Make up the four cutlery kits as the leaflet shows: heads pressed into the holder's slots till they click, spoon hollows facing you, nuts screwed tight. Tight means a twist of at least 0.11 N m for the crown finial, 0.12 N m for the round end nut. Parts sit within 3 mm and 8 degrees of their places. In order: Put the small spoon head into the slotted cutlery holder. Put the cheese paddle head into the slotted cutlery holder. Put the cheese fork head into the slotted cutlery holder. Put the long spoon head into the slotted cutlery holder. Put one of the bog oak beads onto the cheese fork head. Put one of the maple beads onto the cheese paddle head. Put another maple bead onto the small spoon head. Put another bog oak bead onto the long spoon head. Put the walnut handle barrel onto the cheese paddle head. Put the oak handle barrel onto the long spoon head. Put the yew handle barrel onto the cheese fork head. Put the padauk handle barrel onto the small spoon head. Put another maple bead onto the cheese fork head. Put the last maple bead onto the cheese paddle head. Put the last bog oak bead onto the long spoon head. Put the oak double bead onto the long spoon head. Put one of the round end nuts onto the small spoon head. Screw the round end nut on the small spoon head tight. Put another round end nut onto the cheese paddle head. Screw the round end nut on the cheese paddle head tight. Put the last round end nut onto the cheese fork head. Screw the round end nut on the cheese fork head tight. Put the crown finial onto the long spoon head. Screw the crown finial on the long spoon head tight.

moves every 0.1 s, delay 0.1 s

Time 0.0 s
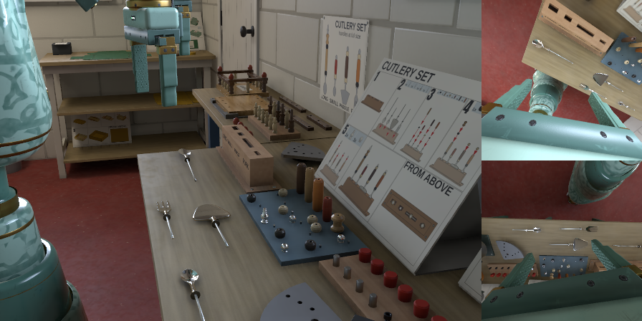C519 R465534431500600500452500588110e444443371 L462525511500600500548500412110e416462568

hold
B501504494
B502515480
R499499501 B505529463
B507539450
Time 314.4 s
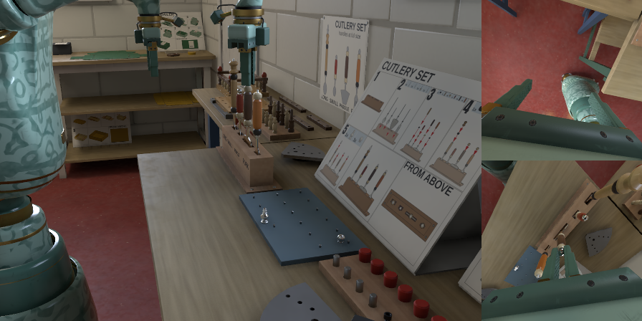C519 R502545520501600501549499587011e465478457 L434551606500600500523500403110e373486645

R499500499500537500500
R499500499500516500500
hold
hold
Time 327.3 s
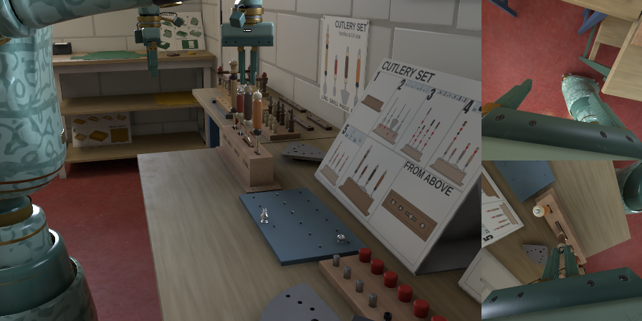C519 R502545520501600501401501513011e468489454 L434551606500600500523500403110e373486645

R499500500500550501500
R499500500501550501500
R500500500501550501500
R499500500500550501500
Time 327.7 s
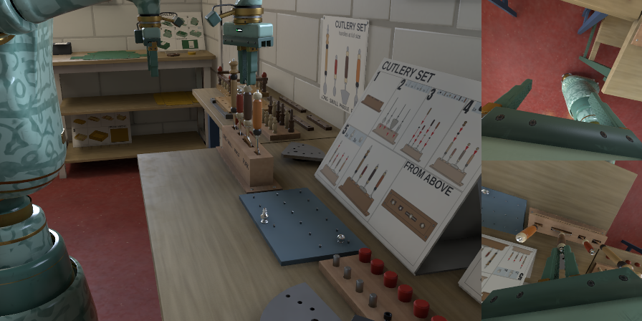C519 R502545520501600501438500579011e467483455 L434551606500600500523500403110e373486645

R499500501500550501500
R499501501500550500500
R499501500500551500500
R500500500501551501500
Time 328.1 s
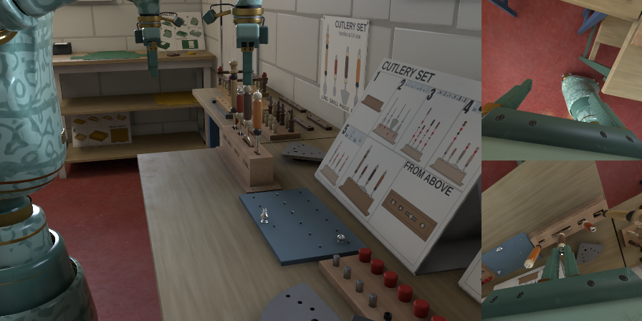C519 R502545520501600500511500599011e465477457 L434551606500600500523500403110e373486645

R500501500501550501500
R500501500500546500500
R499500500500528500500
R500500500500510500500
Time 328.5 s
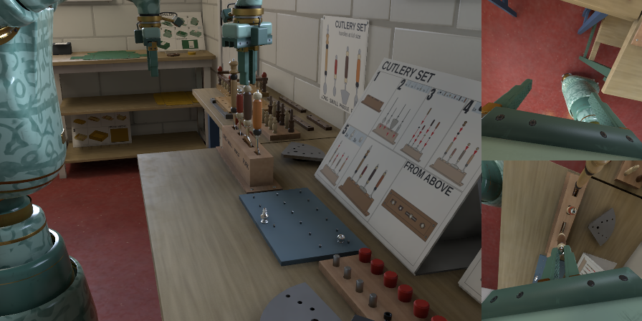C519 R502545520501600501576499565011e463472459 L434551606500600500523500403110e373486645

R500500500
hold
R500500500500498500512
R500500500500496500500
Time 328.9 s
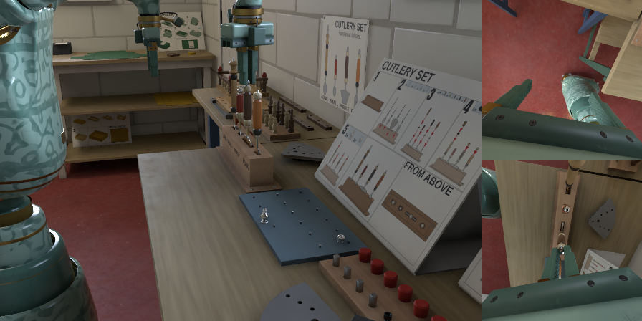C519 R502545520501600501582499557011e463471460 L434551606500600500523500403110e373486645

R499500500500491500500e502505496
R499500500500473500500e508519490
R500500499500455499500
R501500499500448499500
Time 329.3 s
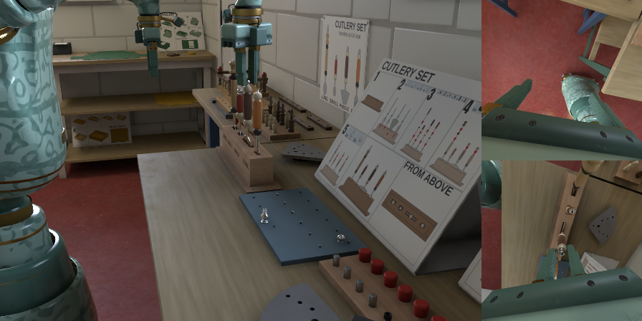C519 R501545520500600500568499573023e464475458 L434551606500600500523500403110e373486645

R500499500500447500500
R500499500500447500500
R499500500500447499500
R499500499500447499500
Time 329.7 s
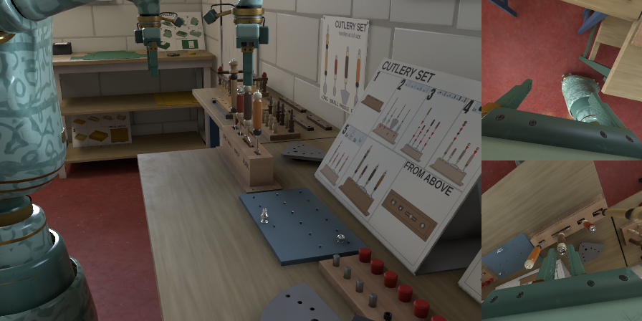C519 R502545520500600501493499600023e467483455 L434551606500600500523500403110e373486645

R500500499500446499500
R500500500500446500500
R499500500499446500500
R499500500500447499500
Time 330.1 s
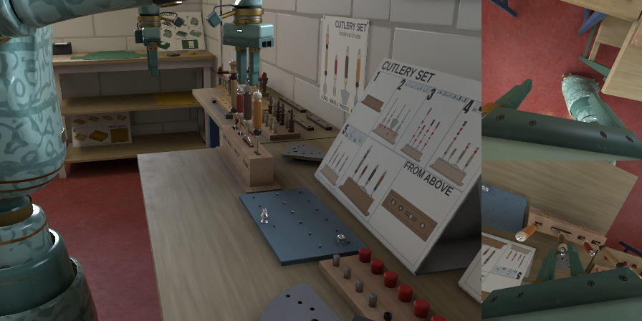C519 R502545520500600501416500554023e469492454 L434551606500600500523500403110e373486645

R499499500500447499500
R500499500500446499500
R500500500500447499500
R500500500499447499500
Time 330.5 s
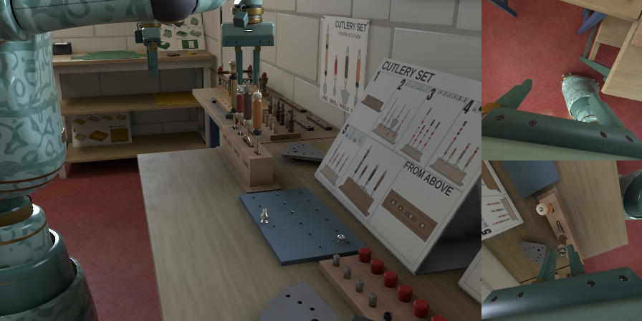C519 R502544520501600501401501485023e469497454 L434551606500600500523500403110e373486645

R500500500499446499500
R499500500500447500500
R499500499500447500500e500509501
R500499499500447499500
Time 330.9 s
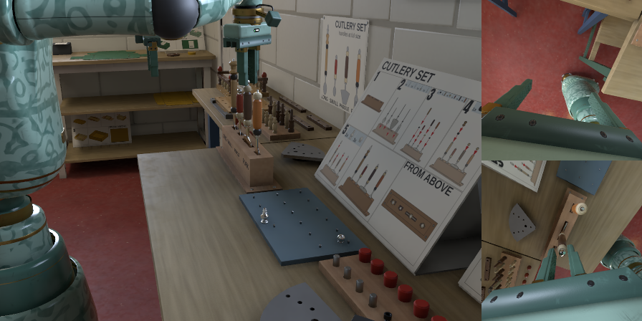C519 R502545520500600501443501418023e469503455 L434551606500600500523500403110e373486645

R500499500500447499500
R499500500499446499500
R499500500499447499500
R500499500500447500500
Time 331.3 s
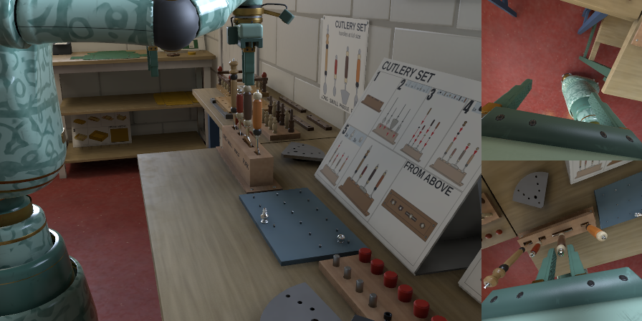C519 R502545520501600501522500403023e469507456 L434551606500600500523500403110e373486645

R500500500500446500500
R500500500500447499500e499507503
R499499500500446499500e500501500
R499499499500446499500
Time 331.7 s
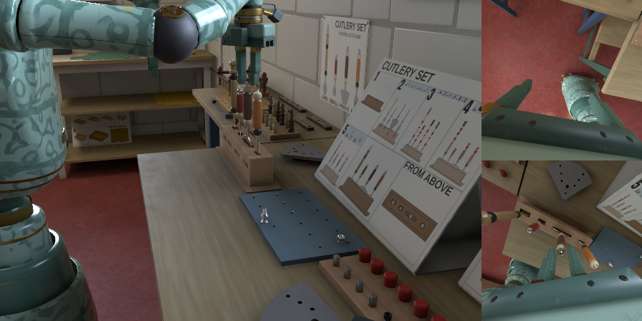C519 R502545520501600501586500450023e468512458 L434551606500600500523500403110e373486645

R500500500499450500500
R500500500499469500500
Re501499499
hold
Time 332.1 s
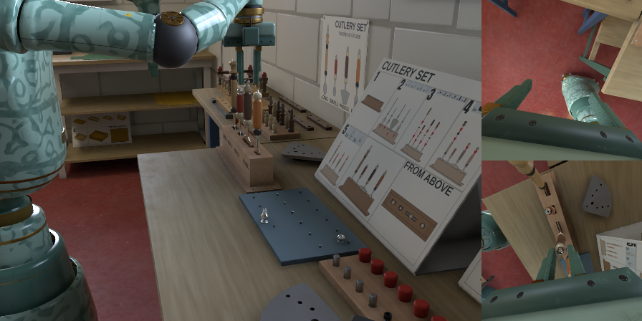C519 R502545520501600500599499515023e468515460 L434551606500600500523500403110e373486645

hold
R500499500500504500477
R499499500500522500500
R499500500501541500500
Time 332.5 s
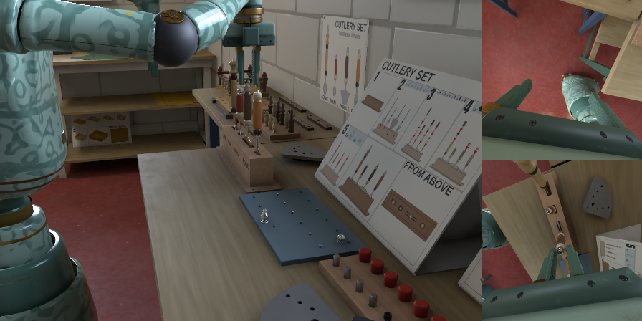C519 R502545520501600500599499514012e468514459 L434551606500600500523500403110e373486645

R500500500501549500500
R500500499500550501500
R499501499500550501500
R499501500501550500500
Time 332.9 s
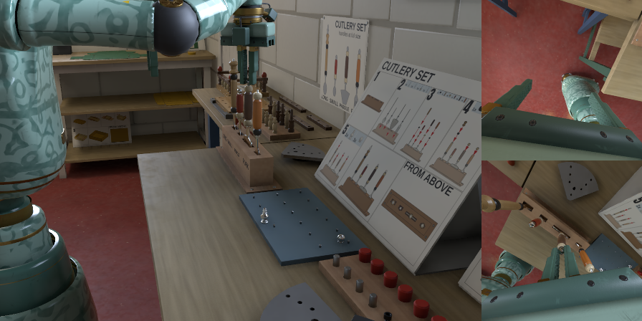C519 R502545520501600500585499448011e469508457 L434551606500600500523500403110e373486645

R499501500501550500500
R499501500501550501500
R500501500501551501500
R500501500500550501500
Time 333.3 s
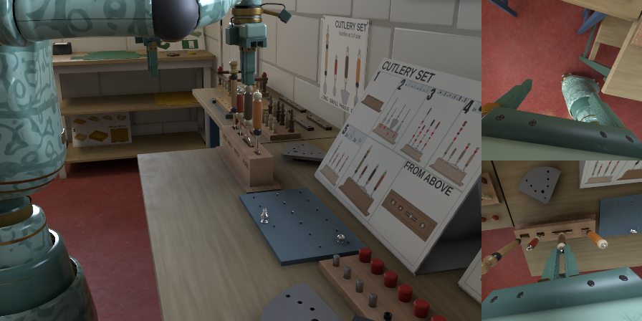C519 R502545520501600501524500403011e469502455 L434551606500600500523500403110e373486645

R500501500500550501500
R499501500500551501500
R499501499500550500500
R499501500501550500500
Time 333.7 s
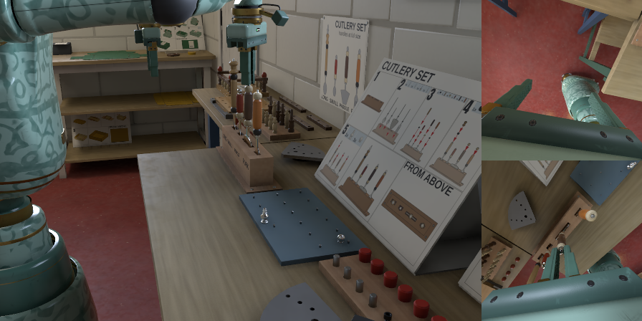C519 R502545520501600500441501419011e469494454 L434551606500600500523500403110e373486645

R499501500501551501500
R500501500500550501500
R500500500500550501500
R499500500500550501500
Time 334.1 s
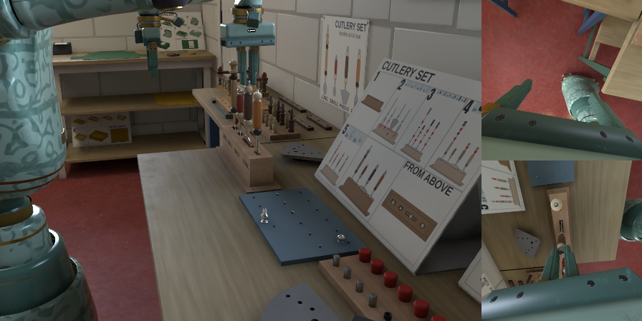C519 R502545520501600501403501474011e468490454 L434551606500600500523500403110e373486645

R499501500500550501500
R499501500500550500500
R499500500500551501500
R499500500501550501500
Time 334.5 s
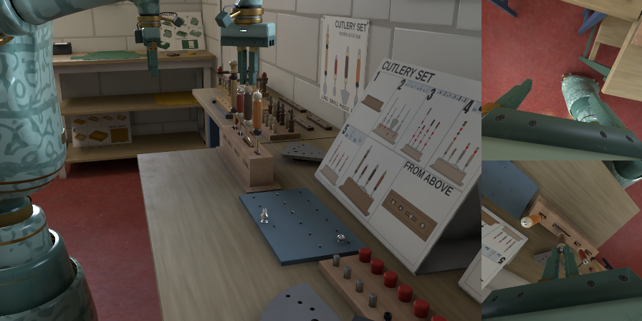C519 R502545520501600500413501549011e467484455 L434551606500600500523500403110e373486645

R499501500500550501500
R499501500500550501500
R499500501500550500500
R499500501500551500500
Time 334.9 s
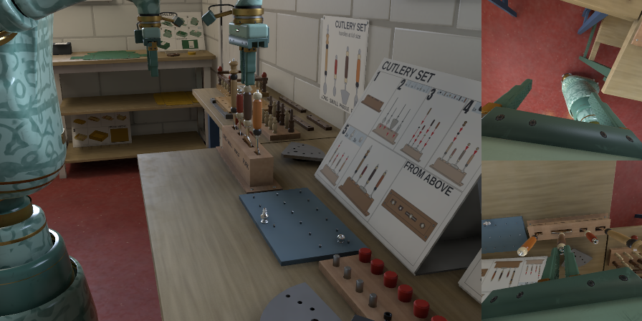C519 R502545520501600500472500596011e466479456 L434551606500600500523500403110e373486645

R499500500501550501500
R499501500501550501500
R500501500500550501500
R500500500500547500500
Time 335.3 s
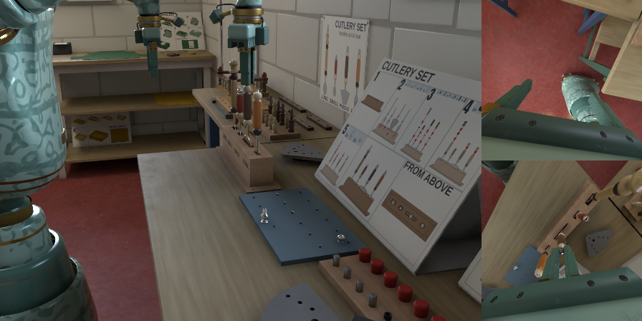C519 R502545520500600501556499583011e463472460 L434551606500600500523500403110e373486645

R500500500500529500500
hold
R500500500500501500500
hold
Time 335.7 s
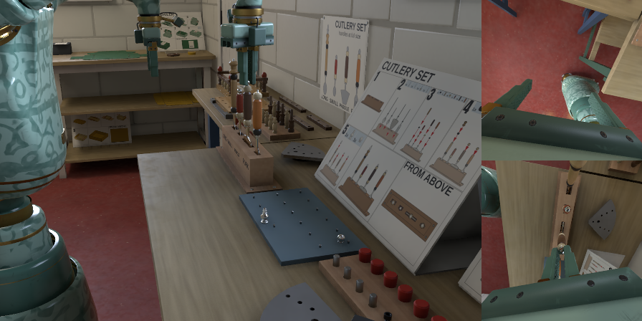C519 R502545520501600501581499558011e462470461 L434551606500600500523500403110e373486645

R499500500500499500512
R499500500500497500500
R499500500500491500500
R500500500500473500500e508518490
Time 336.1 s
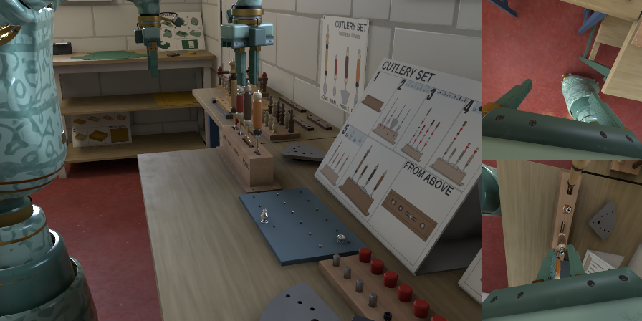C519 R502545520501600500579499561023e462470460 L434551606500600500523500403110e373486645

R500499500500456499500
R501500499501449499500
R500500499500447499500
R500499500500446499500
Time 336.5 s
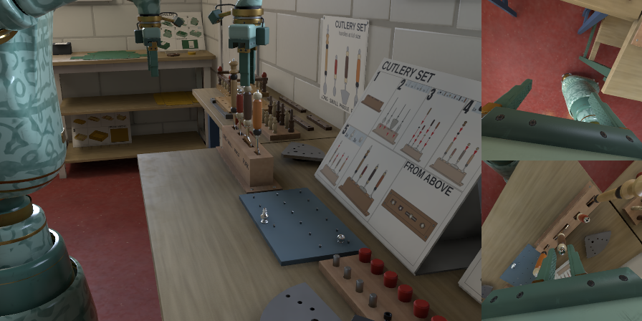C519 R502545520501600501524499597023e465478456 L434551606500600500523500403110e373486645

R500499500500447500500
R500500499500447500500
R499500499500446499500
R499500500500447499500
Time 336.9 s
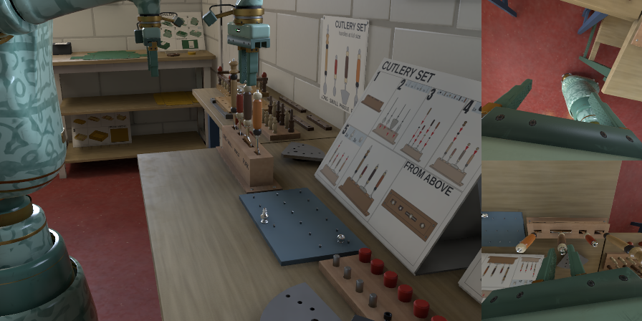C519 R502545520500600501445499583023e467485454 L434551606500600500523500403110e373486645

R500500500499447499500
R500500500499447499500
R499500500500447499500
R499500500500447500500
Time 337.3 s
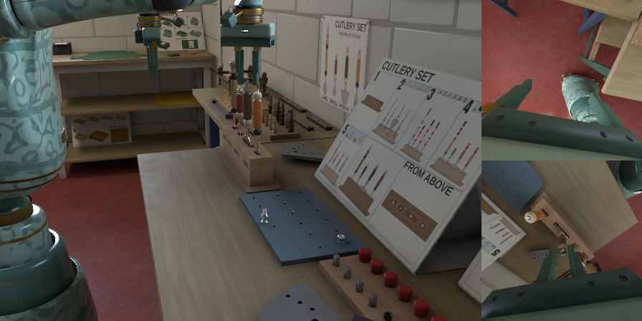C519 R502545520501600501401501517023e469492454 L434551606500600500523500403110e373486645

R500499500500446500500
R500499500500446499500
R499500500500447499500
R499500499499447499500
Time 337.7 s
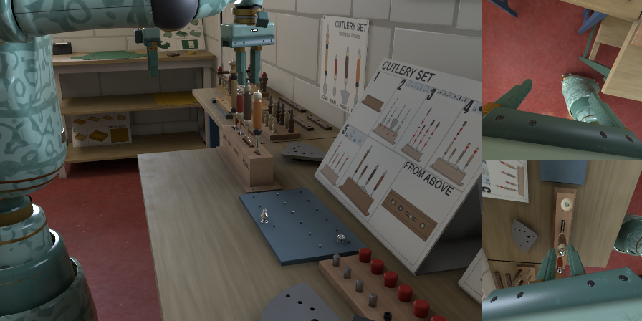C519 R502545520501600501421501439023e469498454 L434551606500600500523500403110e373486645

R500500499500447499500
R500500500500447499500e501508503
R500499500500447499500
R499499500500447499500
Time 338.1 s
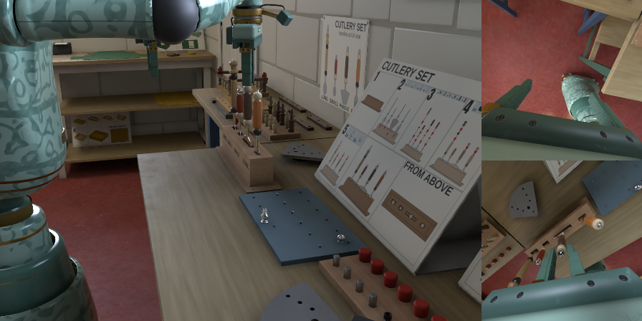C519 R502545520501600501491501400023e469504455 L434551606500600500523500403110e373486645

R499500500499446500500
R500500500499446500500
R500499500500447499500
R500500499500447499500
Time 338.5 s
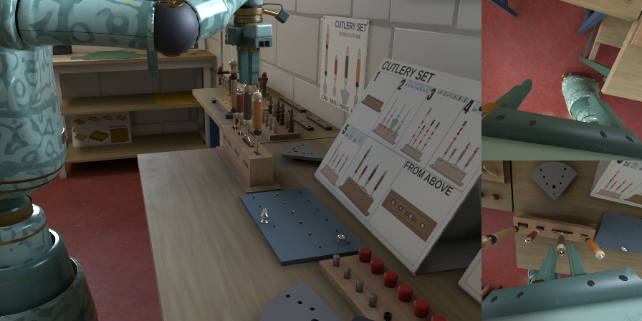C519 R502545520500600501567500426023e469509457 L434551606500600500523500403110e373486645

R499500500500447500500e499508504
R499500500499447500500
R500499500499450499500
R500499500500469499500
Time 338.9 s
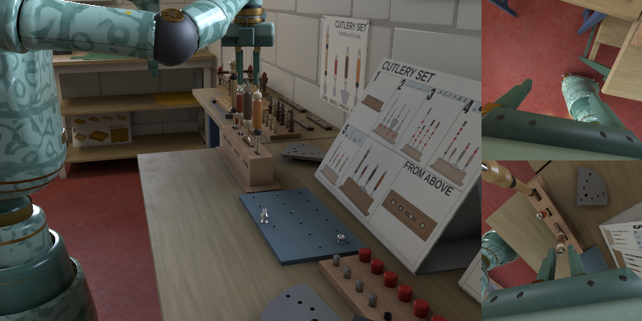C519 R502545520501600500600500497023e468514459 L434551606500600500523500403110e373486645

hold
R499500500500499500500
hold
R500499500500504500477
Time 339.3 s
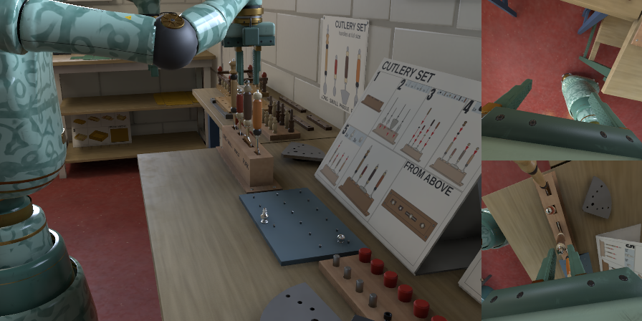C519 R502545520501600501599499516023e468516460 L434551606500600500523500403110e373486645

R500499499500523500500
R499499499500544501500
R499500500501553501500
R499500500501554500500
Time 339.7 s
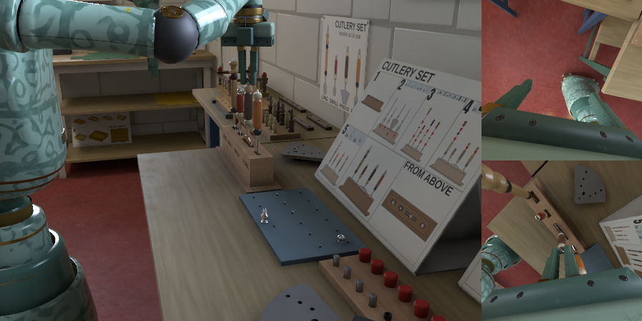C519 R502545520501600500596500470011e468512459 L434551606500600500523500403110e373486645

R499500500500554500500
R500501499500554501500
R500501499501553501500
R499502500501554501500
